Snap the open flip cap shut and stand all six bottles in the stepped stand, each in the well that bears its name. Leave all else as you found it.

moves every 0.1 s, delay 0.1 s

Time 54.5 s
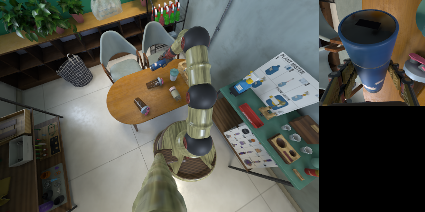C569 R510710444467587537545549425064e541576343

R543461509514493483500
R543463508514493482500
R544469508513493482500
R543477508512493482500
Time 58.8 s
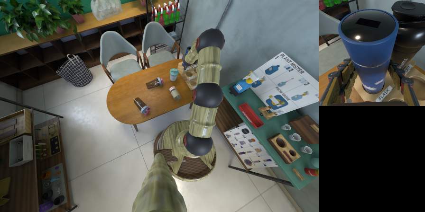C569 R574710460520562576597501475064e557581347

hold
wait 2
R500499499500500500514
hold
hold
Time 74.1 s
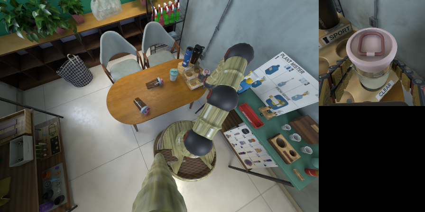C569 R620736421520564575597500474088e593592340

R484475471501499500532
R476479476500498500500
R468484485500496500500
R459490493500495500500
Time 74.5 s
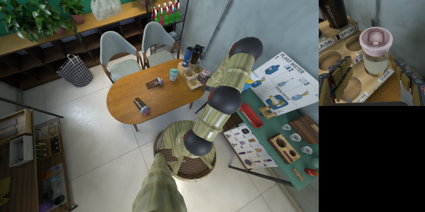C569 R613727410519563575597500476088e590581335

R452492499500495500500
R449493502500494500500
R448494501500494500500
R448494501500494500500
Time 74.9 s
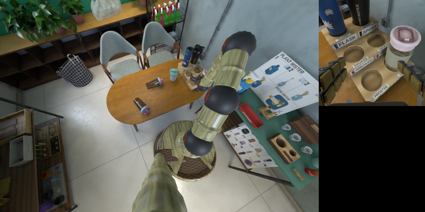C569 R594724409513563576599500483114e579577337

R448493501500494500500
R448493502501494500500
R448493501501493501500
R449494501500493501500
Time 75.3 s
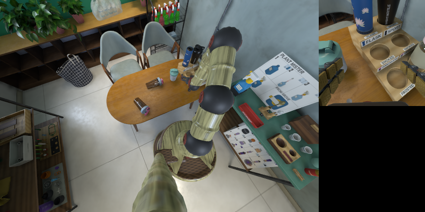C569 R572721410507563578600499491120e565575339

R450494501500494500500
R453494501500494500500
R459494501500494501500
R471495501500496501500
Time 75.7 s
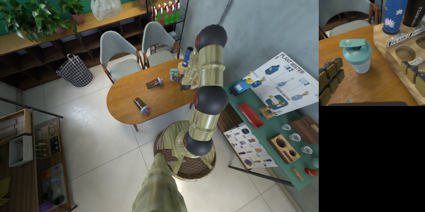C569 R551720410500563578600499500120e551573339

R482497500500497500500
R491498500
hold
hold
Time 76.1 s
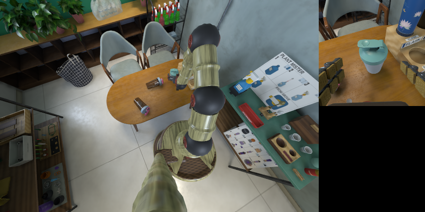C569 R541719410497563578600499504120e545572338

R501498499
hold
R501499500
R503500503
R505502507
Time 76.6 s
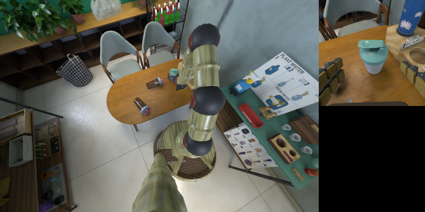C569 R541719411497563578600500505120e545572338

R504507513500500501500
R503511518
R501514521
R500516522
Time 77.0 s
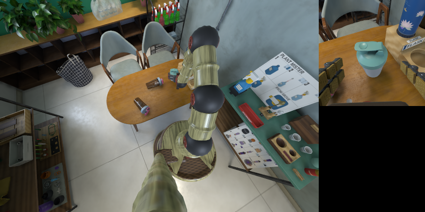C569 R543722417496563578600500505120e547576341

R499517522
R499516521
R499515519
R500512517
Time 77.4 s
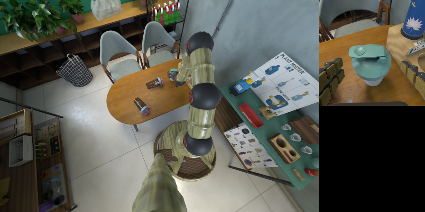C569 R542730426496563577600500505120e547585346

R500508512
R500504507
Re499507507
R501499500
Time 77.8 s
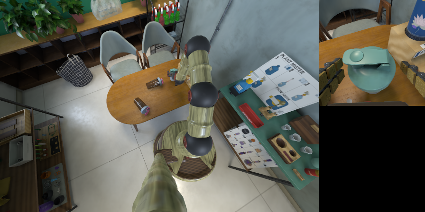C569 R542735432496563577600500505120e546590349

R501499499
R500498499501500500460
R500498499501500500460
R500498499500500500460
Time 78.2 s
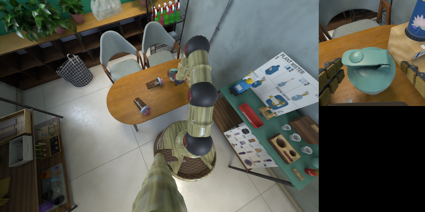C569 R542735432496563578600500505120e546591350

hold
hold
R501499499500500500460
R501499499500500500460
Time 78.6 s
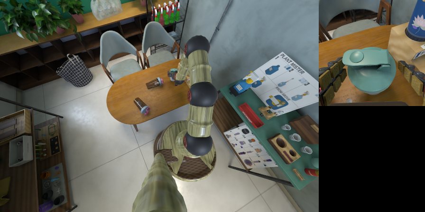C569 R542735432496563578600500505108e546590350

R501498499500500500460
R500498499500500500460
R500498499500500500490
R500498499500500500490
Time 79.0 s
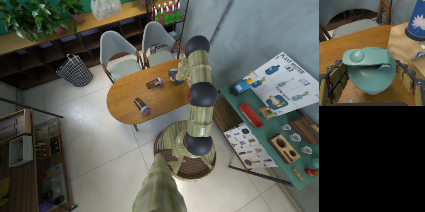C569 R542735432496563578600500505092e546591350

R501498500500500500490
hold
hold
R500498499
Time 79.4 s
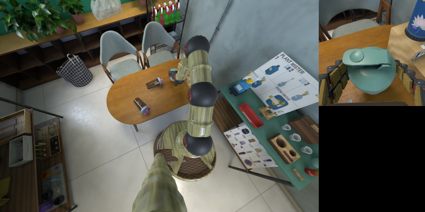C569 R542735432496563578600500505092e546590350

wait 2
R500497499
R501488499
R501479499
R501471499
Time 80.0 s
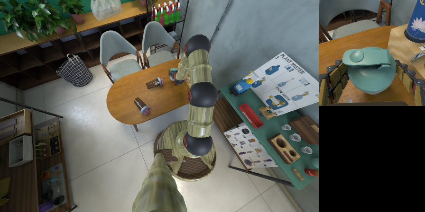C569 R542732432496563578600500505092e546589349

R500470499
R500474499
R500482500
R501490500
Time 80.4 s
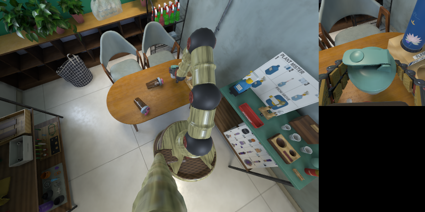C569 R542721432496563578600500505092e546579344

hold
hold
hold
R504495497
R510491495
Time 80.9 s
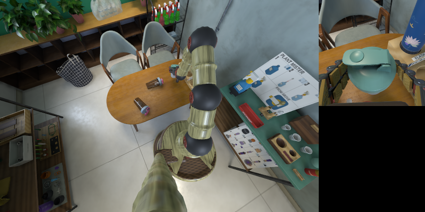C569 R542720432496563578600500505092e547577343

R519485492500501500500
R528481489500502500500
R537476486500503500500
R542474485500503500500
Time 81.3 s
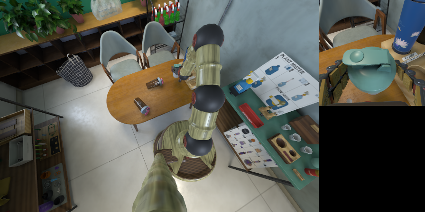C569 R550715429498563578600500503092e552572340

R544479484500503500500
R544487484500503500500
R544496484500503500500
R544504484500503500500
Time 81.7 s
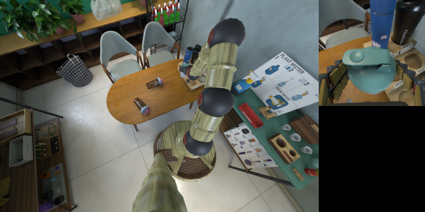C569 R568707423500563578600500499092e563565333

R544509484500504500500
R543513484
R537517485500503499500
R530520487
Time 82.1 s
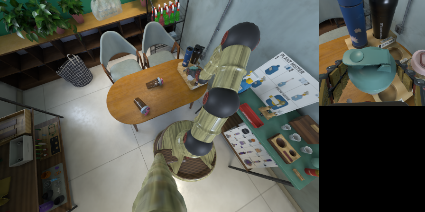C569 R587711417503563577600501495092e575567331

R520521491500502499500
R512520495
R505515497500501500500
R501509498
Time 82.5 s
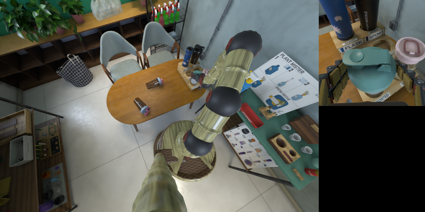C569 R597721413506563577600500493092e583576334

R499504498
R499500498
hold
hold
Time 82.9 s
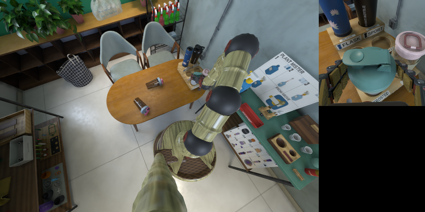C569 R597724412506563577600500492092e584578335

hold
hold
R499498499e500502508
R498498499
hold
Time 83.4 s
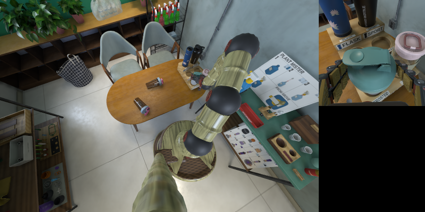C569 R597724413506563577600500492092e584578335

hold
hold
R499499499
R499501500
R498503500501501499500
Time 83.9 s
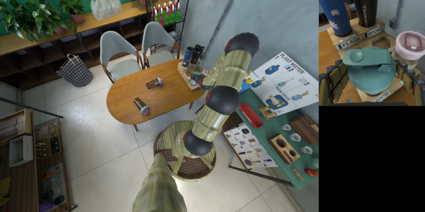C569 R597724413506563577600500492092e584578336

R499504500
R499504499
R499503499
R499503499
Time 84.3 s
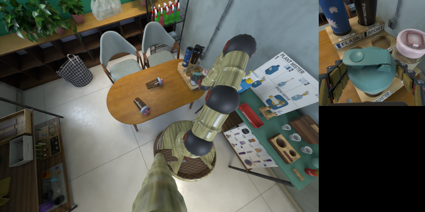C569 R597727413507563578600500491092e584581337

R499504499
R499504499
R500504499
R500503499
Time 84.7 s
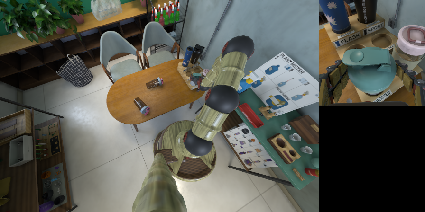C569 R597729413507563578600500491092e584583338

R499503499
R499503499
R499504499
R500504499
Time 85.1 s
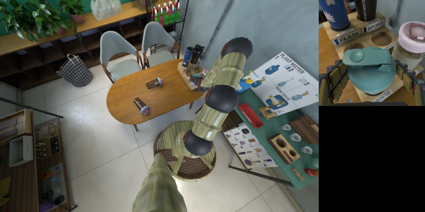C569 R597731413507563578600500491092e585585339

R499498499
hold
hold
hold
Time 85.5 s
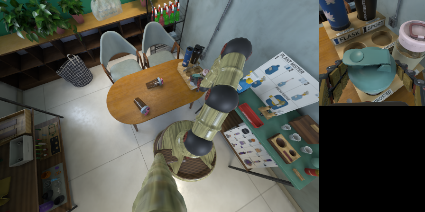C569 R597732413507563578600500491092e585586339

hold
R500498499
R500498499500500500514
hold
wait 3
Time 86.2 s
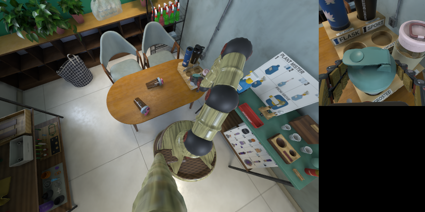C569 R597732413507563578600500491092e585585339

hold
hold
hold
R499497498
